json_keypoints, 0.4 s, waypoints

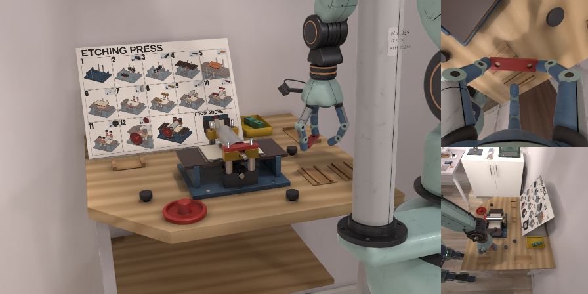R 396 29 78, 0 -1 -100, 32 -95 1, 66, tips 0 -51 147, 38 26 146, -22 13 143. Base. Camera -558 561 482, 89 -27 -36, -30 -95 -2
{"arm": {"points": [396.7, 30.2, 197.6, 382.6, 69.8, 77.3, 409.8, -11.6, 77.9], "thumb": [0.0, -51.0, 146.7], "index": [38.4, 26.0, 146.3], "middle": [-22.0, 12.5, 143.0]}, "base": [0.0, 0.0, 0.000]}

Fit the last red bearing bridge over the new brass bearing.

{"arm": {"points": [436.5, 95.9, 234.5, 408.1, 116.0, 114.4, 465.3, 75.1, 114.6], "thumb": [0.0, -36.2, 144.9], "index": [26.8, 6.9, 142.3], "middle": [-21.7, 12.4, 142.9]}, "base": [-0.2, -0.1, 0.000]}
